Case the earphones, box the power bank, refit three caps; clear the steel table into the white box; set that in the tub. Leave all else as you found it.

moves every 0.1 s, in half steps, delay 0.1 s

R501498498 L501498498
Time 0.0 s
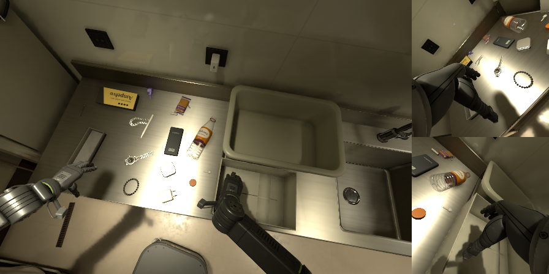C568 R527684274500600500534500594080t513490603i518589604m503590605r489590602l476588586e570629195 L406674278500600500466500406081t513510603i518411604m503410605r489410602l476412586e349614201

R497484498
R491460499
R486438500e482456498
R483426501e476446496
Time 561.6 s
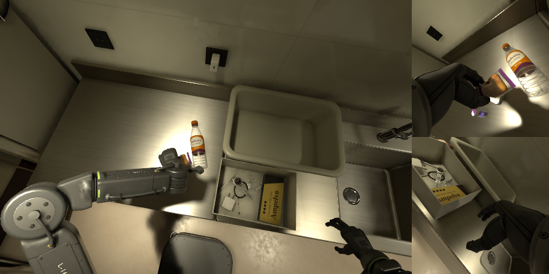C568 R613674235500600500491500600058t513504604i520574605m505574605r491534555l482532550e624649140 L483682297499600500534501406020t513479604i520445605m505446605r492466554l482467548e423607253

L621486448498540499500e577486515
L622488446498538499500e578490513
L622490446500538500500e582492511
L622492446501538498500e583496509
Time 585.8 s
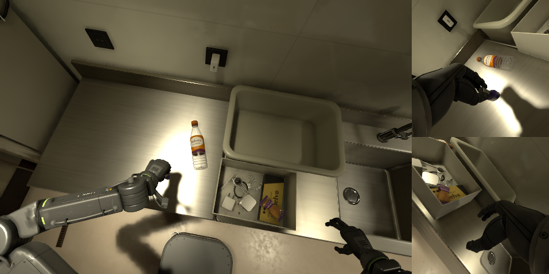C568 R613674235500600500491500600058t513504604i520574605m505574605r491534555l482532550e624649140 L478675283500600501457501410008t513471605i520452605m506451605r492465549l482466544e396625242

L645460440498562499500
L648470440498562499500
L651478439498562499500
L652488440499562497500e619476560
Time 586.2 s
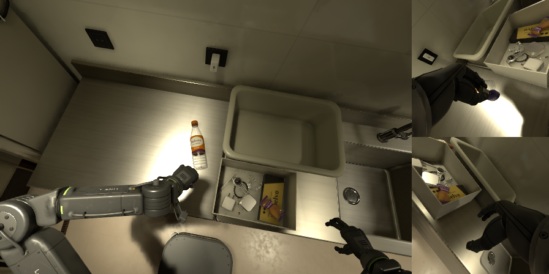C568 R613673235500600500491500600058t513504604i520574605m505574605r491534555l482532550e624649140 L498668276499600501432500427008t513471605i520452605m506451605r492465548l482465544e407619249

L652496440499562497500e625484554
L651504439499562497500e633496550
L651514439499564497500e636510545
L649524438499564497500
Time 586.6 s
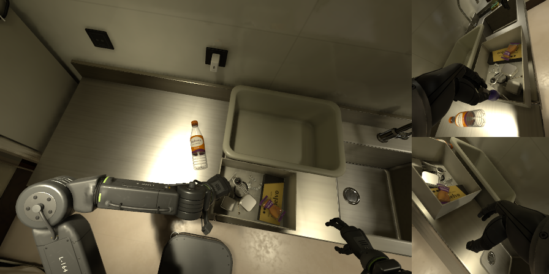C568 R613674235500600500491500600058t513504604i520574605m505574605r491534555l482532550e624649140 L522667267499600501411500454008t513471605i520452605m506451605r492465548l482465544e427615258

L645540440499562497500
L640556444499562497500
L625578449499562497500
L603604458499562497500e615596514
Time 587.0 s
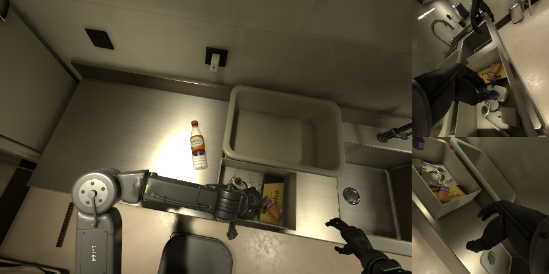C568 R613674235500600500491500600058t513504604i520574605m505574605r491534555l482532550e624649140 L549674257499600501400499492008t513471605i520452605m506451605r492465548l482465544e454623265

L573618469499552497500e585598509
L541618482501534498500e557588504
L518602491501518498500e535568502
L503578495
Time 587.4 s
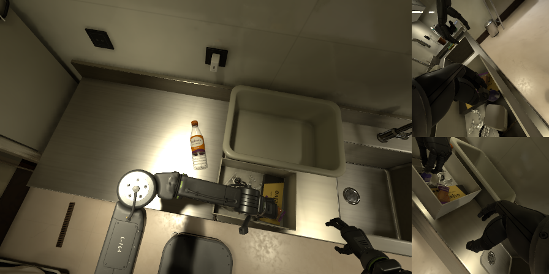C568 R613674235500600500491500600058t513504604i520574605m505574605r491534555l482532550e624649140 L560691252500600500402500518008t513471605i520452605m506451605r492465548l482465544e465637266

L499552497
hold
hold
hold
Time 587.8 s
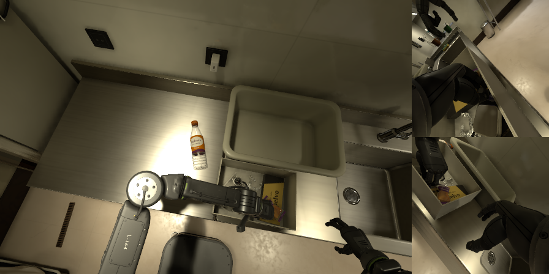C568 R613674235500600500491500600058t513504604i520574605m505574605r491534555l482532550e624649140 L561700252500600500402500520008t513471605i520452605m506451605r492465548l482465544e466640266

hold
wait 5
Lt500496499i499502499m500502499
Lt499500500i500501500m500501500
L497498498t500501500i500499500m500499500
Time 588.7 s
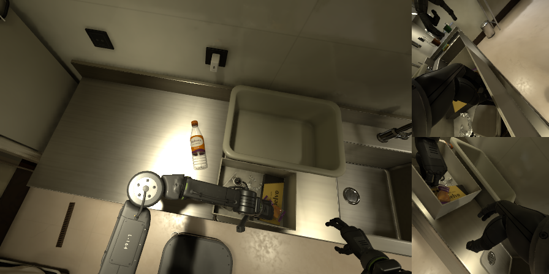C568 R613674235500600500491500600058t513504604i520574605m505574605r491534555l482532550e624649140 L561700252500600501402500520008t513472605i520452605m506450605r492465548l482465544e466641266

Lt500501500i500498500m500498500
Lt500502500i500497500m500497500
Lt500502500i500497500m500497500
Lt500507500i500491500m500492500r500500502l500500501
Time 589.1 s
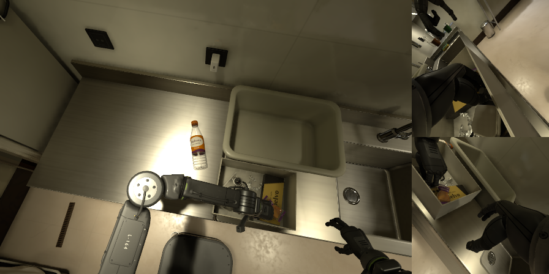C568 R613674235500600500491500600058t513504604i520574605m505574605r491534555l482532550e624649140 L561700252500600501402500520012t513474605i520450606m506448606r492465548l482465544e466641266

Lr500500503l500500502
Lm500495500r500501503l500502504
Li500498500r500500502l500501503
Lr500500502
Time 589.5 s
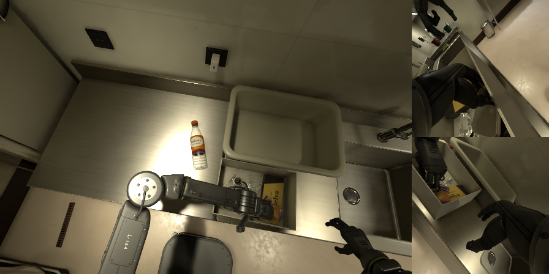C568 R613674235500600500491500600058t513504604i520574605m505574605r491534555l482532550e624649140 L561700252500600501402500520026t512480605i520441606m506441606r492465551l482466546e466641266

Lr500500502l500500501
Ll500500501
Lr500500502
Lr500501502l501501502
hold
L498480499
L498452499
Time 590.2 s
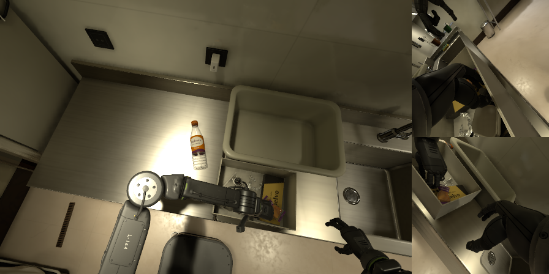C568 R613674235500600500491500600058t513504604i520574605m505574605r491534555l482532550e624649140 L561700252500600501402500520027t512481605i520441606m506441606r492466555l482467550e466640266

L498414499
L497382498e492438494
L496372499
L497384498
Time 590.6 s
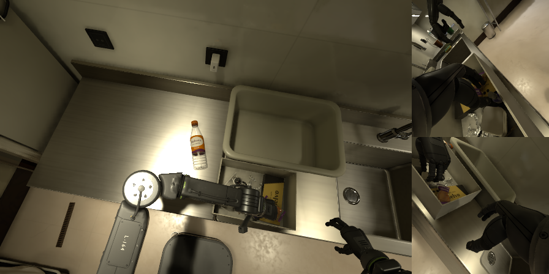C568 R613674235500600500491500600058t513504604i520574605m505574605r491534555l482532550e624649140 L561687252500600501402500520027t512481605i520441606m506441606r492466555l482468550e464632266

L497416498
L497452498
hold
hold
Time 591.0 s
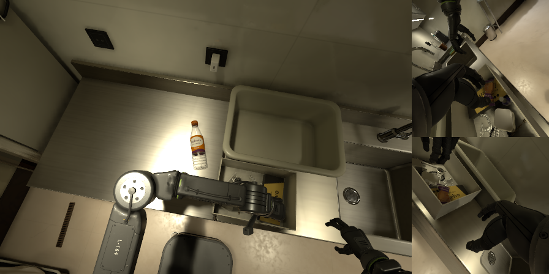C568 R613674235500600500491500600058t513504604i520574605m505574605r491534555l482532550e624649140 L561674252500600501402500520027t512481605i520441606m506441606r492466555l482468550e464628265

hold
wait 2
Lt500503500i500496501m500498500r500500501
Lt500512501i499486502m499491501r500502510l501501504
Lt500522500i498478500m499480501r498490534l501500521
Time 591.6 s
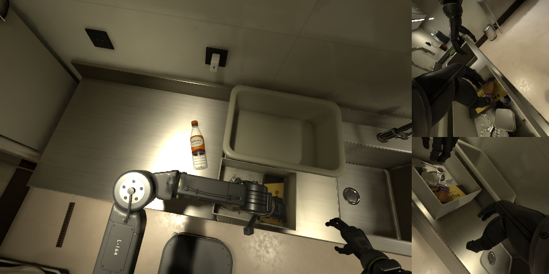C568 R613674235500600500491500600058t513504604i520574605m505574605r491534555l482532550e624649140 L561673252500600501402500520030t512482605i520439606m506440606r492467556l482468550e464628265

Lt500526498i497476498m498474500r496463545l497480538
Li498483497m498479499r497448536l492452533
Lm499488498r499454514l493450516
Lr501475500l497465499
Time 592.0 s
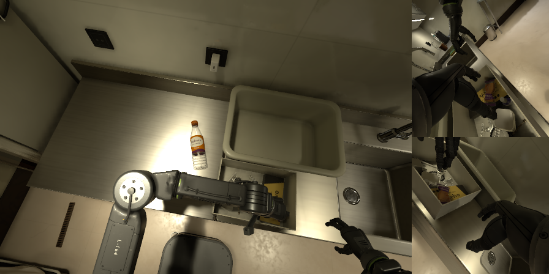C568 R613674235500600500491500600058t513504604i520574605m505574605r491534555l482532550e624649140 L561673252500600501402500520081t512509604i518411604m503412606r489421604l476429591e464628265

Lr501489498l500483494
L496498502t500497501i500503501m500503500r500499499l501495498
L481494521500498500500t500494502i500502501m500501501
L460488546500494500500t500488503i500504502m500503501l500501501
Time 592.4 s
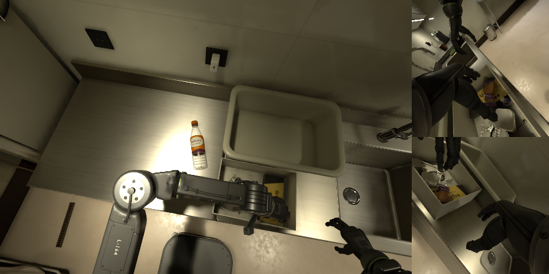C568 R613674235500600500491500600058t513504604i520574605m505574605r491534555l482532550e624649140 L560673253500600500402500520081t512507604i518414605m504412605r489413602l477414587e463628265

L435482577500490500500t500499500i500501500m500502500
L414480601500486500500t500503499e418506508
L400480618500484500500e410508505
L395482625500484500500e412512502
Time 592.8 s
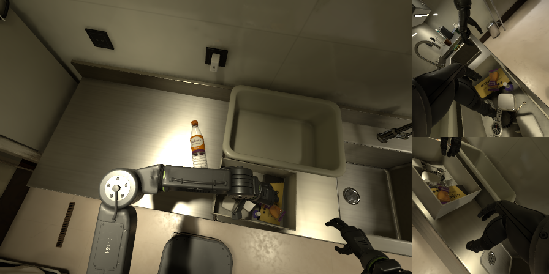C568 R613674235500600500491500600058t513504604i520574605m505574605r491534555l482532550e624649140 L548671267500600500401500514077t512506604i517418606m504414605r489414602l476415587e451629267

L393484628500484500500e417514498
L392490630500484500500e430516497
L392494630500482500500e438516495
L392500630500482500500e448518495
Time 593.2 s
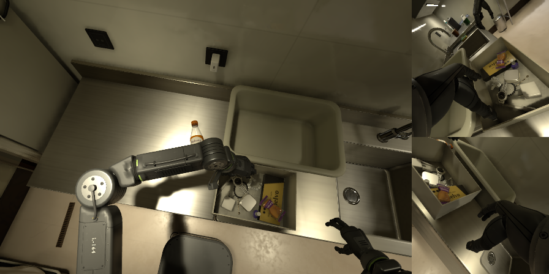C568 R613674235500600500491500600058t513504604i520574605m505574605r491534555l482532550e624649140 L531669288501600500400501505078t512507604i517418606m504414605r489414602l476415587e439632266

L390508629502482501500
L392518627502484501500
L394532627502484501500
L399552620500482500500
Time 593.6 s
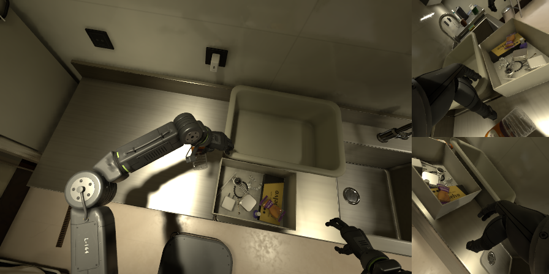C568 R613674235500600500491500600058t513504604i520574605m505574605r491534555l482532550e624649140 L514671309501600500400501495078t512507604i517418606m504414605r489414602l476415587e433636265

L412578604500482500500
L426600586502484501500e504550505
L451606556502488501500e508548506
L473598530502490501500e504544501
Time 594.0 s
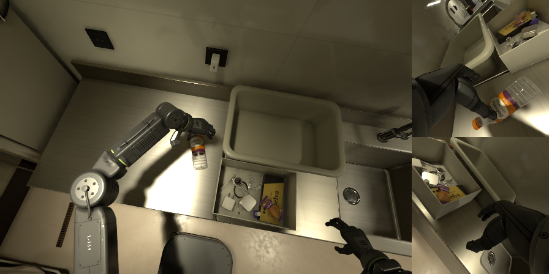C568 R613674235500600500491500600058t513504604i520574605m505574605r491534555l482532550e624649140 L502685324501600499401501486078t512507604i517418606m504414605r489414602l476415587e432643266

L488566511e503532499
L496536502e503518499
Le505504503
hold
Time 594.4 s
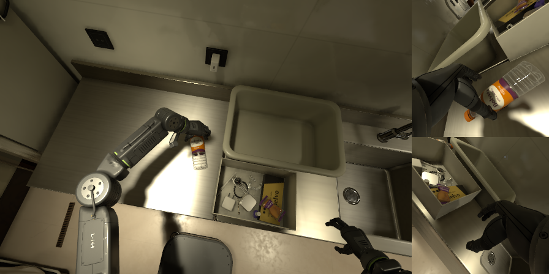C568 R613674235500600500491500600058t513504604i520574605m505574605r491534555l482532550e624649140 L501694326501600500401501484078t512507604i517418606m504414605r489414602l476415587e432647266

hold
hold
hold
L502514487500502500500
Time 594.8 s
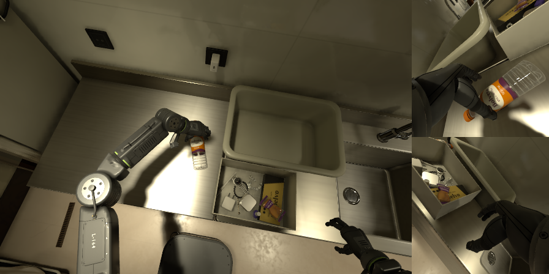C568 R613674235500600500491500600058t513504604i520574605m505574605r491534555l482532550e624650140 L501694326500600500401500484078t512507604i517418606m504414605r489414602l476415587e432647266

L503534478502502501500
L503552478
L501560484
L499560490
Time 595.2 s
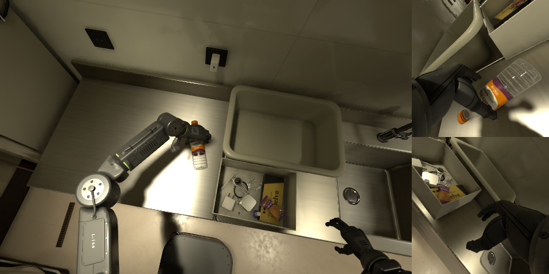C568 R613674235500600500491500600058t513504604i520574605m505574605r491534555l482532550e624650140 L501701323500600500401500485078t512507604i517418606m504414605r489414602l476415587e431650265

L499556494
L498540496
hold
hold
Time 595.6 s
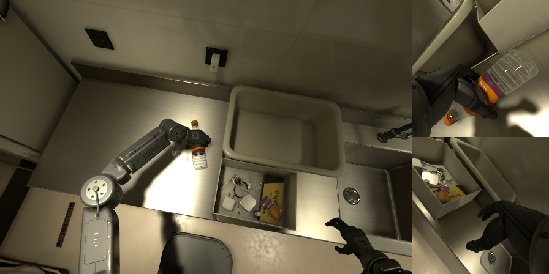C568 R613674235500600500491500600058t513504604i520574605m505574605r491534555l482532550e624650140 L501708323500600500401500485078t512507604i517418606m504414605r489414602l476415587e431654265

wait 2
Lt500496500i500497499m500502500r500503500l500502501
Lt500494500i500499499m500505500r500505500l500504502
L498498499t500494500i500499499
Lt500495500m500505500r500505500
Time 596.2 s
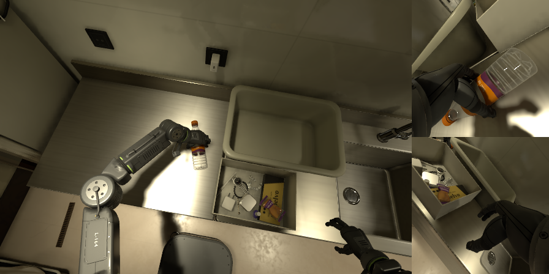C568 R613674235500600500491500600058t513504604i520574605m505574605r491534555l482532550e624650140 L501708323500600500401500485071t512502604i517420607m504418605r489418602l476417589e431654265

Lt500494500i500497498m500505500r500505500l500502501
Lt500494500i500497498m500505500r500505500l500503501
Lt500494500i500492498m500505500r500505500
Lt500494500m500505500r500505500l500503501
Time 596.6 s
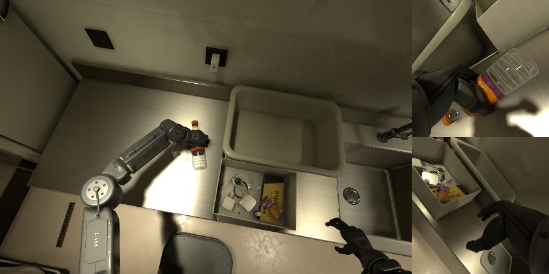C568 R613674235500600500491500600058t513504604i520574605m505574605r491534555l482532550e624650140 L501708323500600500401500485061t512496604i517421607m504423605r489423602l476421590e431654265

Lt500498500m500505500r500505500l500506502
Lt500497501i500499500m499500500r500499500l500501501
Lt500492500i500503501m500501500
Lt500486500i500506502r500497500
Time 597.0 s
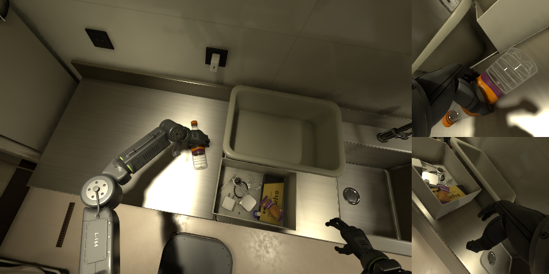C568 R613674235500600500491500600058t513504604i520574605m505574605r491534555l482532550e624650140 L501708323500600500401500485062t513494605i517414605m503425606r489425602l476423591e431654265

Lm500503499r500501500
Lt499490499i500504501m500506499
Lm500508499r501503500l501501500
Lr501504500
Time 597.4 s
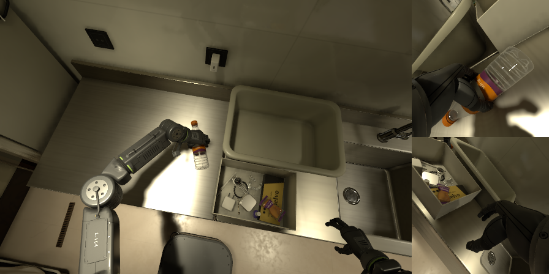C568 R613674235500600500491500600058t513504604i520574605m505574605r491534555l482532550e624650140 L501708323500600500401500485056t513490605i517419607m503424605r489423602l476423591e431654265

Lt499491499i500502500m501508499
hold
Lm501508500l500501500
L498494499
L498468499t498490499i500501500r500503500
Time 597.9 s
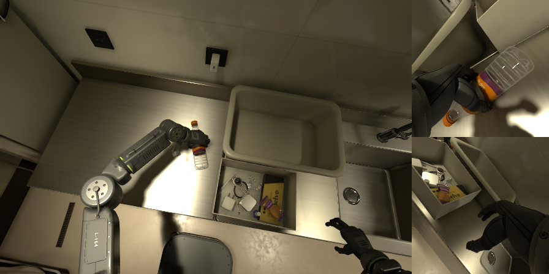C568 R613674235500600500491500600058t513504604i520574605m505574605r491534555l482532550e624650140 L501708323500600500401500485054t513490605i517421607m504425605r490425602l477425591e431654265

L498436499500498500500
L499396497500490500500e487442501
L502366494498478499500e482426498
L511348488498464499500e478412493
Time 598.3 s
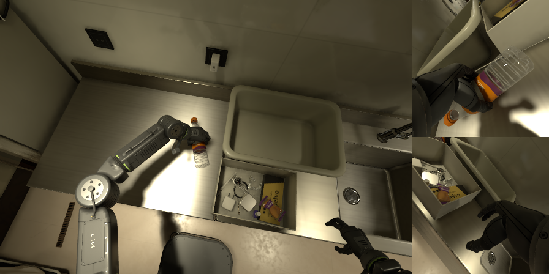C568 R613674235500600500491500600058t513504604i520574605m505574605r491534555l482532550e624649140 L502695323500600500402500480054t513490605i517422607m504425605r489425602l477425591e429647265

L518344481497454498500e482406491
L534346470498448496500
L550354457498444496500
L571374439498444496500
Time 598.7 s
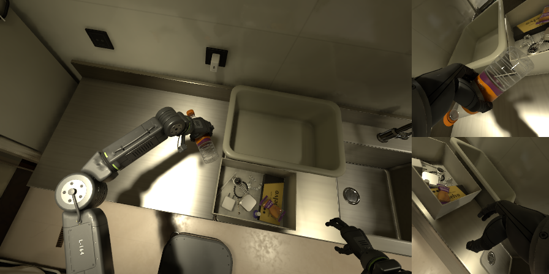C568 R613674235500600500491500600058t513504604i520574605m505574605r491534555l482532550e624649140 L507670319501600499411501454054t513490605i517422607m504425605r489425602l477425591e427632263

L590398425498444496500
L606432412498444496500e560414489
L615462406496442495500e579420490
L620494402496442495500e598432490
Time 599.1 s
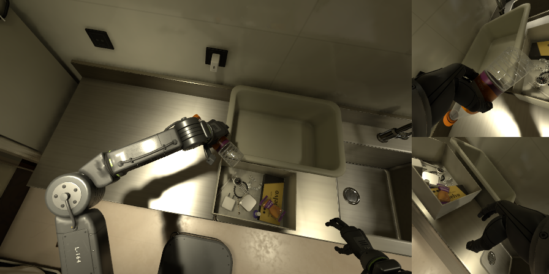C568 R613674235500600500491500600058t513504604i520574605m505574605r491534555l482532550e624649140 L523657307503600499429501429054t513490605i517422607m504425605r489425602l477425591e435617262

L620520402496444495500e612448490
L618546405498444496500
L613564409499444494500
L604584415499442494500
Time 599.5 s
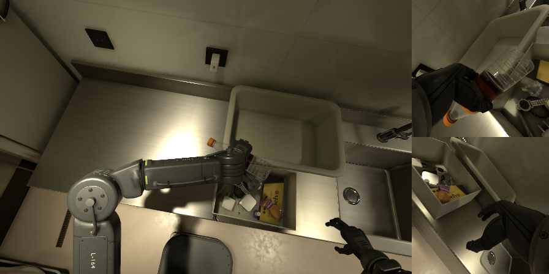C568 R613674235500600500491500600058t513504604i520574605m505574605r491534555l482532550e624649140 L542662292505600498455500411054t513490605i517422607m504425605r489425602l477425591e454611260

L591600424499444494500e637534492
L570620441498448496500e615584507
L548632457499456497500e587622517
L527630474499470497500e557628519
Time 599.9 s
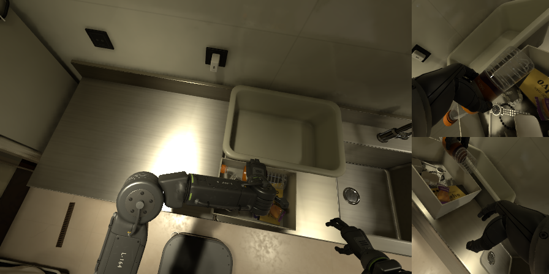C568 R613674235500600500491500600058t513504604i520574605m505574605r491534555l482532550e624649140 L555678282507600499480500402054t513490605i517422607m504425605r489425602l477425591e470615260

L510616485e532622517
L503590492e512590511
L499564494e507572507
L498538496
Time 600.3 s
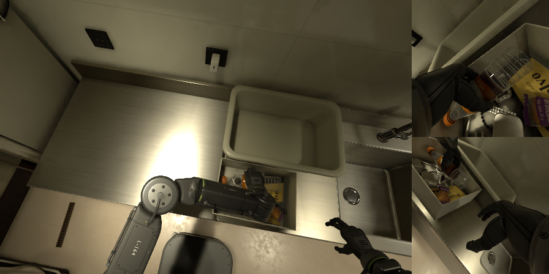C568 R613674235500600500491500600058t513504604i520574605m505574605r491534555l482532550e624649140 L557697280508600499489500401054t513490605i517422607m504425605r489425602l477425591e477637263

hold
hold
hold
L497498498500498500500
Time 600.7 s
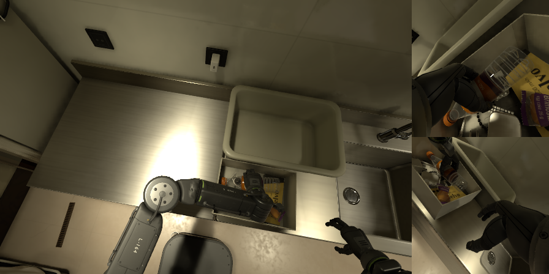C568 R613674235500600500491500600058t513504604i520574605m505574605r491534555l482532550e624648140 L557700280508600499490500401054t513490605i517422607m504425605r489425602l477425591e477640263

hold
L498498499
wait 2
Lt499493499m500506499r500502500
Lt500498500m500502500r500501500
Lt500501500m500499500r500499500
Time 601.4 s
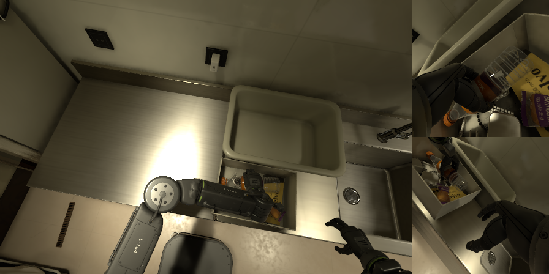C568 R613674235500600500491500600058t513504604i520574605m505574605r491534555l482532550e624648140 L557700280508600499490500400054t513491604i517422607m504425605r489425602l477425591e477640263

Lt500501500i500498500m500498500r500498500l500498500
Lt500501500i500497500m500498500r500498500l500497500
Lt500502500i500497500m500498500r500497500l500497499
Lt500507500i500496499m500495500r500495500l500495498
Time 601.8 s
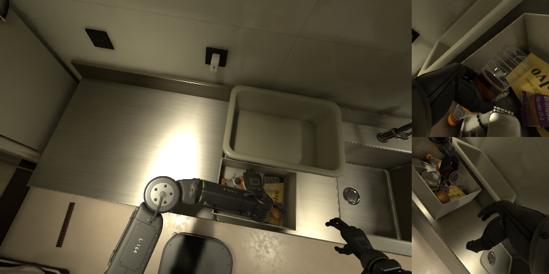C568 R613674235500600500491500600058t513504604i520574605m505574605r491534555l482532550e624648140 L557700280508600499490500400059t513493605i517419607m503422605r489422602l477423591e477640263

Lt500513500i500495499m500493500r500493500l500493497
Li500494498r500494500
Li500494498l500496498
hold
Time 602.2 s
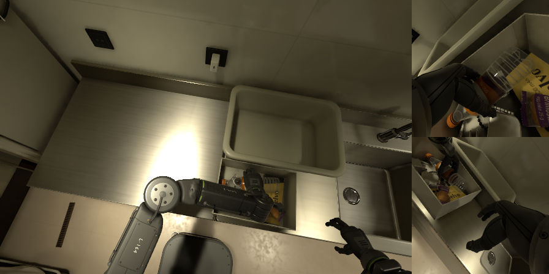C568 R613674235500600500491500600058t513504604i520574605m505574605r491534555l482532550e624648140 L557699280508600499490500400077t513505605i517414605m503416606r489416602l477417588e477640263

hold
Li500501500
L497496498i500502501
Li500503501
hold
L498492499
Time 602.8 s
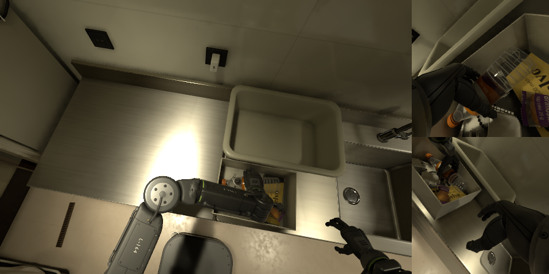C568 R613674235500600500491500600058t513504604i520574605m505574605r491534555l482532550e624648140 L557699280508600499490500400078t513506604i517414605m503416605r489415602l477416588e477640263

L498468499
L498436499e495458497
L497396498e494424491
L497366498e495396482
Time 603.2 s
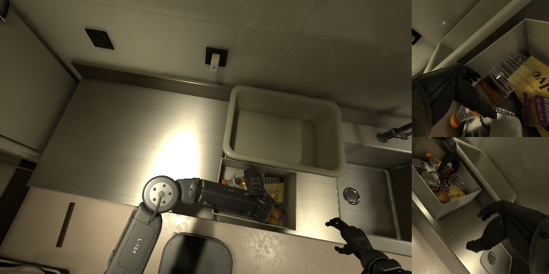C568 R613674235500600500491500600058t513504604i520574605m505574605r491534555l482532550e624649140 L557695280508600499490500400078t513506604i517415605m503416605r489415602l477416588e476637263

L497346498e493384474
L498344496e493386467
L498364496e496406466
L498400496e500430471
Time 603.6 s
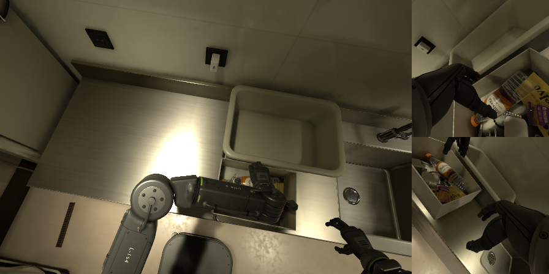C568 R613674235500600500491500600058t513504604i520574605m505574605r491534555l482532550e624649140 L557670280508600499490500400078t513506605i517415605m503416605r489415602l477416588e475616259

L499464497e502472487
L498524499e504504501
L498564499e506526509
L497572501e508530510
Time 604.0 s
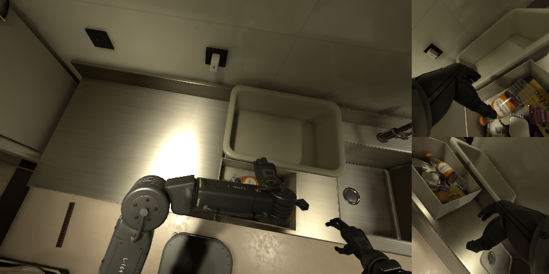C568 R613674235500600500491500600058t513504604i520574605m505574605r491534555l482532550e624649140 L557663280508600499490500400078t513506605i517415605m503416605r489415602l477416588e475613257

L497552498
L497528498
hold
hold
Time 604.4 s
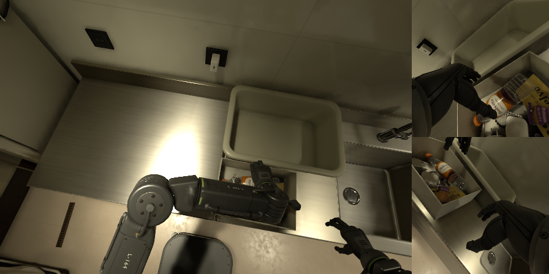C568 R613674235500600500491500600058t513504604i520574605m505574605r491534555l482532550e624649140 L557673280508600499490500400078t513506605i517415605m503416605r489415602l477416588e476616258

hold
hold
R498494499 L497496498
R498482499e500484500 L497482498e502484501
R497462498e500464500 L497464498e502466501
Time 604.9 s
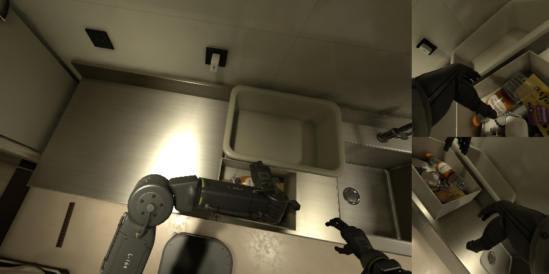C568 R613673235500600500491500600058t513504604i520574605m505574605r491534555l482532550e624649140 L557673280508600499490500400078t513506605i517415605m503416605r489415602l477416588e476616258

R497444498e500446500 L498444499e503448499
R497434498e502440501 L497434498e501442498
R497432498e502442504 L497432498e501442498
R498438499e502444504 L498438499e501444498
